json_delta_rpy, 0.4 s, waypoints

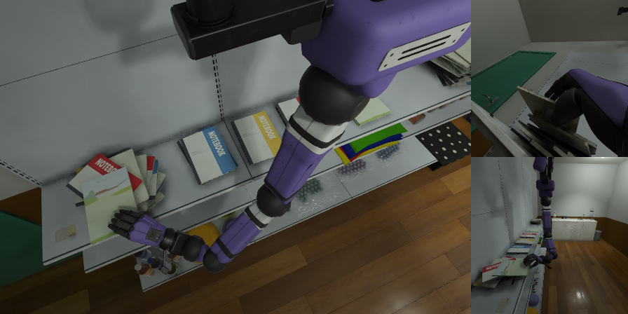R 543 -93 83, 71 -68 -18, 21 -3 98, 20, tips 15 32 120, 21 67 123, 4 67 122, -13 69 120, -27 71 108. Base. Camera 262 230 815, -15 -47 -87, -92 38 -5

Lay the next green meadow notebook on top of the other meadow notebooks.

{"arm": {"position": {"x": -0.2, "y": -1.6, "z": 0.0}, "rotation": {"roll": 0.5, "pitch": -0.1, "yaw": 0.5}, "grip": 0.29, "thumb": {"thumb_x": -0.6, "thumb_y": -5.8, "thumb_z": 1.9}, "index": {"index_x": 0.0, "index_y": 1.0, "index_z": 0.0}, "middle": {"middle_x": 0.0, "middle_y": 1.0, "middle_z": 0.0}, "ring": {"ring_x": 0.0, "ring_y": -0.1, "ring_z": 0.0}, "little": {"little_x": -0.1, "little_y": 0.0, "little_z": 0.0}}, "base": {"forward": -0.1, "left": 0.0, "turn_left": 0.0}}
